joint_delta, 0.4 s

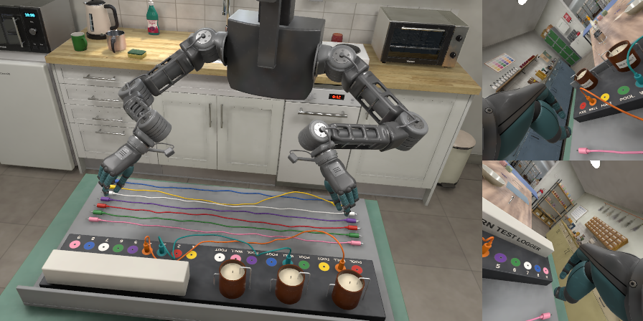R joints 54 41 -52 96 10 -85 55, 673 -305 166, 21 -32 -92, 90 -30 31, 10, tips 15 29 125, 15 64 126, 6 43 74, -10 40 66. L joints 51 53 -56 118 15 -110 75, 536 337 161, 6 34 -94, -77 -58 -26, 9, tips 15 -29 124, 15 -64 125, 6 -43 75, -10 -40 66. Torso joints 493. Base. Camera 1387 269 899, -78 -21 -59, -28 96 3

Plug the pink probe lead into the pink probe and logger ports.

R499548438480494556383501t500500500i500501500m500500500r500500499 L489525435488469513394501t500500500i500500500m500500500r500500500 B500500500
